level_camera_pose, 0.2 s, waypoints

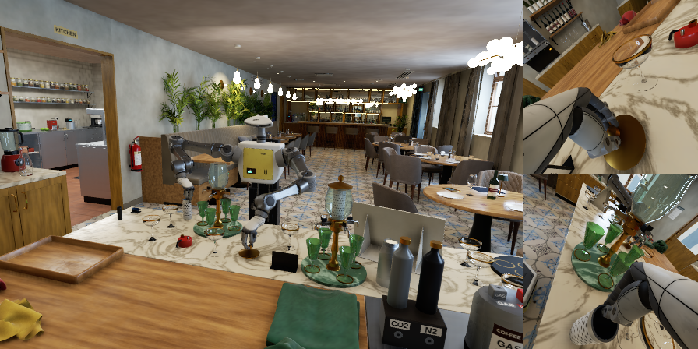R -437 576 1873, 0 100 0, 69 0 -72, 0, tips 17 40 135, 19 53 135, 7 47 72, -11 45 64. L -41 652 1411, 0 100 1, 63 -1 78, 15, tips 16 -33 134, 26 -63 135, 7 -65 135, -11 -43 65. Base. Camera 702, 1 21 98, 100 -3 0
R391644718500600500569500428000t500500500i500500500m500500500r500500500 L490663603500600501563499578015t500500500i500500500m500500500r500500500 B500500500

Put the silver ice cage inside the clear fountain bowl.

R391639718500600500569500428001t502516495i501492496m500500498r500501498 L490658603500600499563500578001t501490498i499505498m499504498r500499497 B500500499
